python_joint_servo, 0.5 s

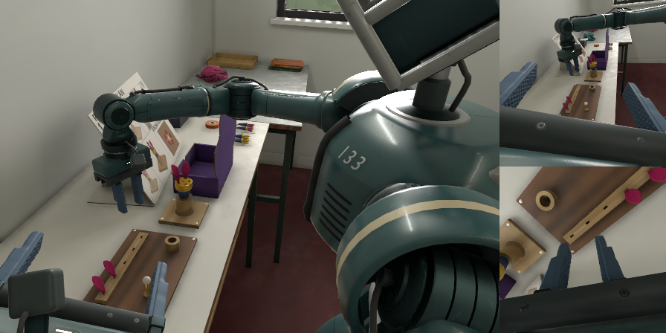R joints 82 31 -80 79 84 -97 78, 530 -164 149, -6 0 -100, 50 87 -3, 32. L joints 16 39 25 119 -58 84 -55, 372 237 363, 23 -97 -7, -92 -19 -33, 110. Torso joints 396. Base. Camera 198 504 632, 10 -87 -47, -99 -14 5
right.servo_j([1.428, 0.533, -1.388, 1.375, 1.471, -1.696, 1.353])
right.gripper.move(0.032)
left.servo_j([0.272, 0.677, 0.429, 2.072, -1.015, 1.472, -0.967])
left.gripper.move(0.110)
torso.move(0.396)
base.move(0.000, 0.000, 0.000)

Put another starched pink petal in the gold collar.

right.servo_j([1.389, 0.224, -1.461, 1.046, 1.429, -1.600, 0.876])
left.servo_j([0.270, 0.675, 0.430, 2.072, -1.015, 1.473, -0.969])
